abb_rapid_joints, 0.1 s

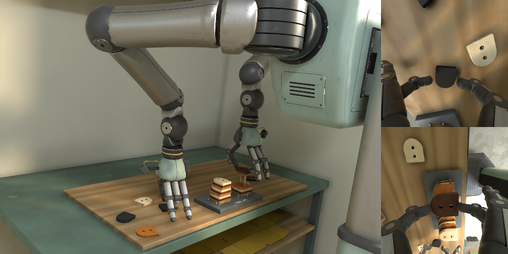R joints 101 25 -125 130 -59 -11 9, 346 -119 108, -1 0 -100, -100 0 1, 45, tips 0 -33 129, 23 78 145, 0 30 131, -23 78 145. L joints 88 31 -126 113 -55 -15 -32, 403 152 25, 0 -1 -100, 94 -35 0, 41, tips 0 31 129, 23 -98 133, 0 -28 131, -23 -100 132. Torso joints 807. Base. Camera -311 822 444, 69 -70 -18, -70 -71 10
T_ROB_R: MoveAbsJ [100.7,24.5,-125.5,129.6,-59.3,-10.7,9.1], vmax, fine, tool0;
T_ROB_R: g_MoveTo 45.1;
T_ROB_R: Set_thumb [0.0,-32.8,129.4];
T_ROB_R: Set_index [23.0,78.0,145.3];
T_ROB_R: Set_middle [0.0,30.0,130.8];
T_ROB_R: Set_ring [-23.0,77.9,145.4];
T_ROB_L: MoveAbsJ [88.2,30.6,-125.6,112.8,-55.3,-14.8,-32.4], vmax, fine, tool0;
T_ROB_L: g_MoveTo 41.2;
T_ROB_L: Set_thumb [0.0,30.6,128.9];
T_ROB_L: Set_index [23.0,-98.3,133.0];
T_ROB_L: Set_middle [0.0,-28.3,130.7];
T_ROB_L: Set_ring [-23.0,-99.8,131.7];
Set_torso [806.8];
Set_base [0.0,0.0,0.0];

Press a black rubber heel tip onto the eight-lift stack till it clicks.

T_ROB_R: MoveAbsJ [100.4,24.4,-126.5,129.0,-58.1,-10.9,8.4], vmax, fine, tool0;
T_ROB_R: g_MoveTo 30.2;
T_ROB_R: Set_thumb [0.0,-22.3,125.3];
T_ROB_R: Set_index [23.0,78.5,144.5];
T_ROB_R: Set_middle [0.0,13.6,124.4];
T_ROB_R: Set_ring [-23.0,77.8,145.5];
T_ROB_L: MoveAbsJ [87.4,30.4,-125.8,111.9,-54.7,-15.1,-33.1], vmax, fine, tool0;
T_ROB_L: g_MoveTo 40.0;
T_ROB_L: Set_thumb [0.0,29.4,128.8];
T_ROB_L: Set_index [23.0,-101.8,129.6];
T_ROB_L: Set_middle [0.0,-27.3,130.7];
T_ROB_L: Set_ring [-23.0,-103.6,127.9];
